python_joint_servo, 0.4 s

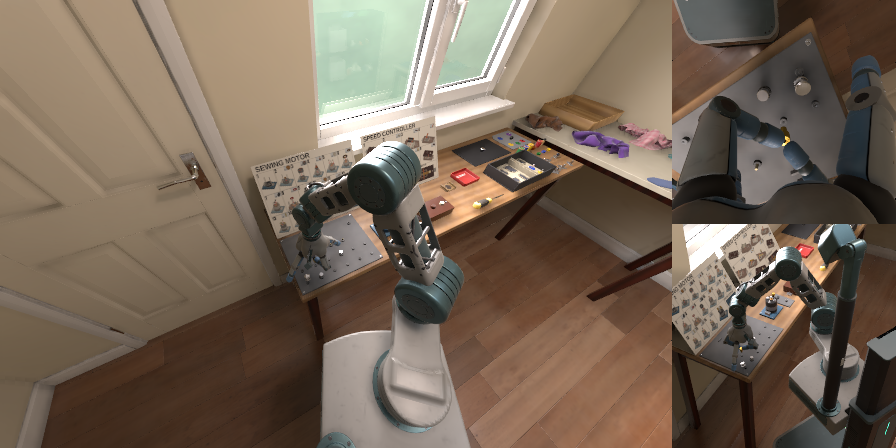R joints 14 -65 27 117 0 35 10, 439 233 784, 0 1 -100, 75 66 1, 6, tips 0 -12 127, 111 0 148, 0 12 128, -111 0 148. Torso joints 529. Base. Head -1 50. Camera 17 162 1496, 64 -1 -77, -1 -100 0
arm.servo_j([0.242, -1.136, 0.474, 2.046, -0.003, 0.615, 0.179])
arm.gripper.move(0.006)
arm.move_thumb(0.000, -0.012, 0.127)
arm.move_index(0.111, 0.000, 0.148)
arm.move_middle(0.000, 0.012, 0.128)
arm.move_ring(-0.111, 0.000, 0.148)
torso.move(0.529)
base.move(0.000, 0.000, 0.000)
head.move(-0.011, 0.874)

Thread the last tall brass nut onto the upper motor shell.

arm.servo_j([0.240, -1.134, 0.455, 2.043, -0.003, 0.639, 0.179])
arm.gripper.move(0.000)
arm.move_thumb(0.000, -0.008, 0.123)
arm.move_index(0.102, 0.000, 0.154)
arm.move_middle(0.000, 0.005, 0.121)
arm.move_ring(-0.102, 0.000, 0.154)
